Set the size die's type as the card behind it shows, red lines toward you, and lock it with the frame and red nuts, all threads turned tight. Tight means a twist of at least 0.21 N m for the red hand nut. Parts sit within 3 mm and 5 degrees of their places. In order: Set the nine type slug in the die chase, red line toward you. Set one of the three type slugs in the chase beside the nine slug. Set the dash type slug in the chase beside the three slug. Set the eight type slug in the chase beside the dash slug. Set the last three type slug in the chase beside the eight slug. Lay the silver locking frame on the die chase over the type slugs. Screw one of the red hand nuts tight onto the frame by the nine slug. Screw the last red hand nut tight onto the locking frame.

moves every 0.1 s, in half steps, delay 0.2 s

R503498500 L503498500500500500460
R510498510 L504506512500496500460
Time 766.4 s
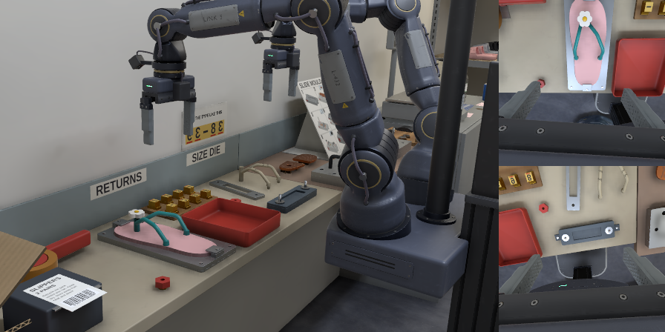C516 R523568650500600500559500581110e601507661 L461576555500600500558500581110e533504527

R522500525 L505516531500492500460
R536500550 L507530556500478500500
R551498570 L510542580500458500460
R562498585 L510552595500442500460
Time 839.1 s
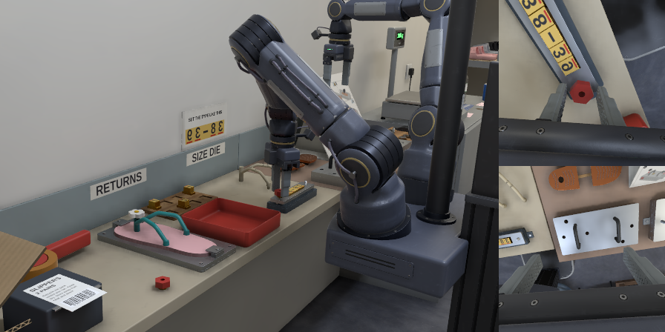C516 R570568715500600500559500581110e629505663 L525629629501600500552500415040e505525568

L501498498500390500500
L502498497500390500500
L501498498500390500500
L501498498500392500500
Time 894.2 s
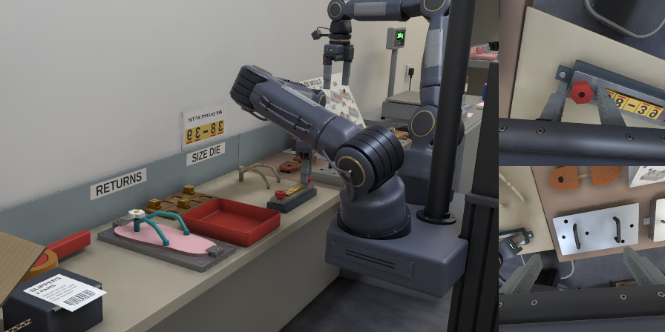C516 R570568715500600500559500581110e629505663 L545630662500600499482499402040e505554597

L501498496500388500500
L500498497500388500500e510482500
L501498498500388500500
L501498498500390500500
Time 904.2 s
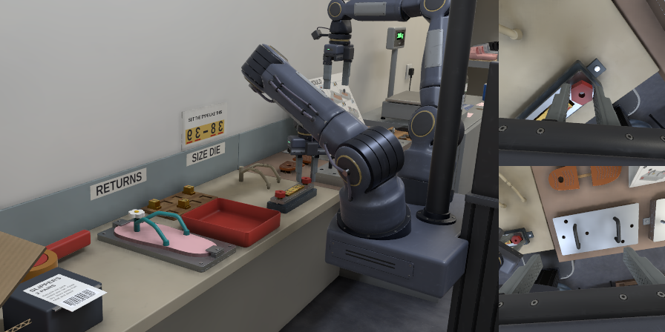C516 R570568715500600500559500581110e629505663 L545630662500600500600500509031e512542597

L500500497500604500500e483528500
L500500497500604500500
L500500497500604500500
L500500497500608500500e487526501
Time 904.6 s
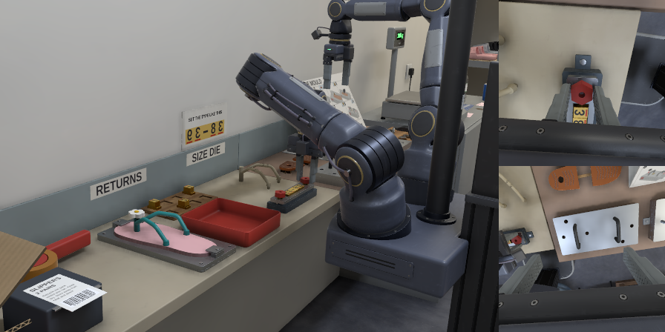C516 R570568715500600500559500581110e629505663 L546630662500600500579500439031e508547597

L500500497498602499500
L500500497498586499500
L500500497500566500500
L502498497500536500500
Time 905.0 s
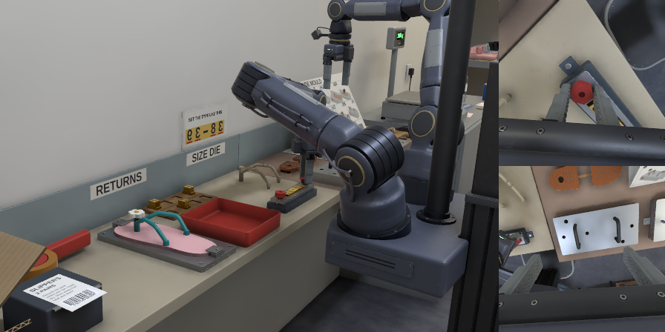C516 R570568715500600500559500581110e629505663 L545630662500600499511499401029e506552597

L502498497500514500500
hold
hold
L502498497500502500514
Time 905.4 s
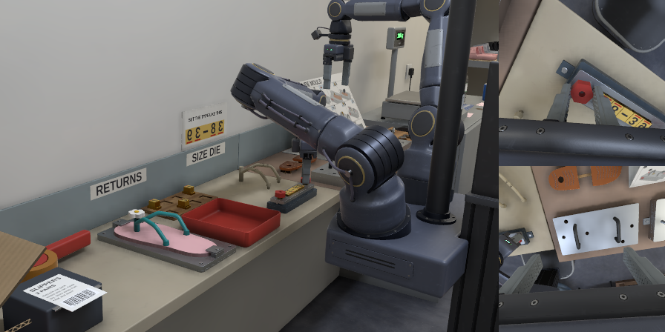C516 R570568715500600500559500581110e629505663 L545630662500600500496500400029e505553597

hold
hold
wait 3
L498488499
L500468497e497494493
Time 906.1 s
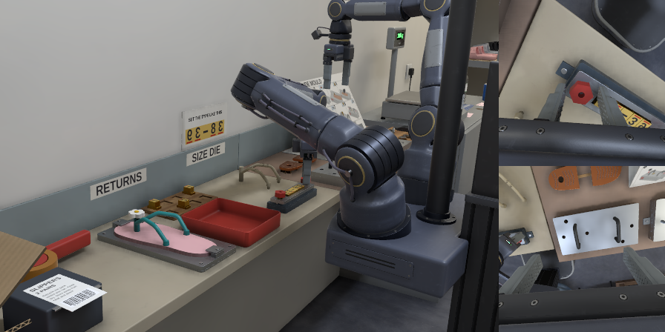C516 R570568715500600500559500581110e629505663 L546630662500600499496499400043e505553598

L502442497500500500537
L503420495
L510406492
L515400489
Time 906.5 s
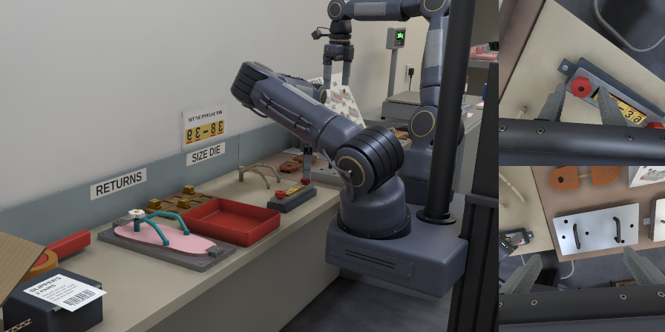C516 R570568715500600500559500581110e629505663 L546622662500600499495499400043e506548596

L523404484e513460485
L529414479
L529430479500500500500
L527448482
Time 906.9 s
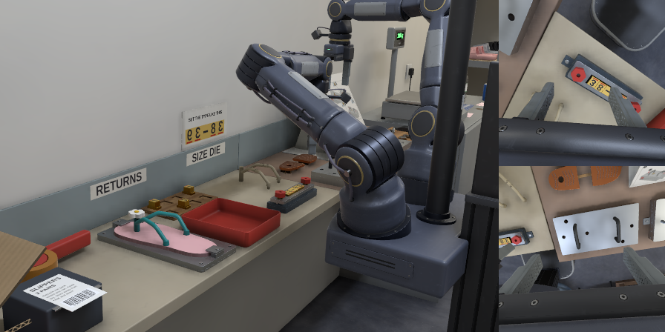C516 R570568715500600500559500581110e629505663 L549604660500600500495500400080e509541593

L518470488
hold
hold
hold
